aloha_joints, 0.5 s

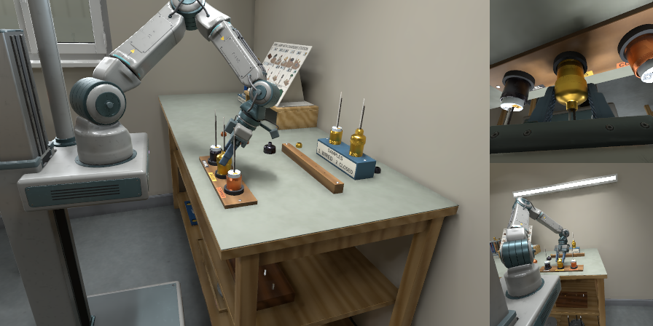R joints -32 48 -56 116 34 73 -33, 394 -54 71, -49 12 -86, -23 -97 -1, 46. Torso joints 551. Base. Camera 215 -931 432, 25 89 -39, 97 -26 2
[-0.557, 0.831, -0.973, 2.024, 0.598, 1.267, -0.568, 0.42, 0.551, 0.000, 0.000, 0.000]

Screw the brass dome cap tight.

[-0.571, 0.819, -0.962, 2.029, 0.566, 1.240, -0.584, 0.51, 0.551, 0.000, 0.000, 0.000]
